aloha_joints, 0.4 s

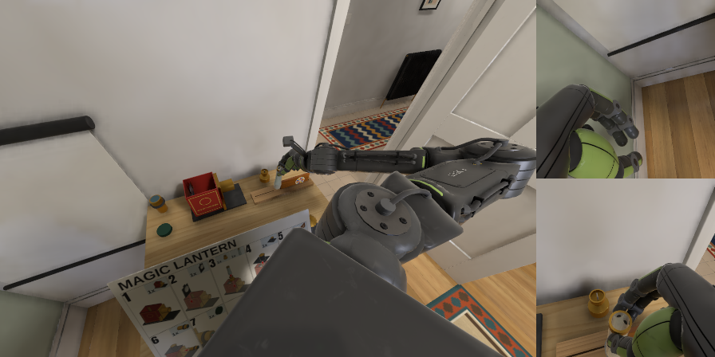R joints 94 122 -116 138 26 -50 116, 326 -474 950, 48 25 -84, 44 -90 -1, 16, tips 16 30 125, 23 61 125, 6 60 126, -9 40 57, -21 40 52. L joints 65 86 -65 104 82 -63 14, 444 427 985, -17 1 -98, -98 9 17, 13, tips 15 -33 124, 24 -61 125, 6 -60 125, -10 -40 66, -22 -39 60. Torso joints 445. Base. Head -52 47. Camera 82 -76 1414, 41 -53 -74, -79 -61 0
[1.131, 1.497, -1.138, 1.823, 1.437, -1.101, 0.253, 0.13, 0.015, -0.033, 0.124, 0.024, -0.061, 0.125, 0.006, -0.060, 0.125, -0.010, -0.040, 0.066, -0.022, -0.039, 0.060, 1.636, 2.121, -2.017, 2.410, 0.460, -0.866, 2.027, 0.17, 0.016, 0.030, 0.125, 0.023, 0.061, 0.125, 0.006, 0.060, 0.126, -0.009, 0.040, 0.057, -0.021, 0.040, 0.052, 0.445, 0.000, 0.000, 0.000, -0.915, 0.820]

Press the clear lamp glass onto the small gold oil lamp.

[1.130, 1.500, -1.138, 1.825, 1.439, -1.098, 0.252, 0.13, 0.015, -0.033, 0.124, 0.024, -0.061, 0.125, 0.006, -0.060, 0.125, -0.010, -0.040, 0.066, -0.021, -0.039, 0.060, 1.742, 1.750, -2.034, 2.250, 0.494, -1.241, 2.379, 0.01, 0.017, 0.060, 0.112, 0.021, 0.047, 0.120, 0.005, 0.044, 0.117, -0.010, 0.042, 0.056, -0.021, 0.041, 0.051, 0.445, 0.000, 0.000, 0.000, -0.915, 0.820]
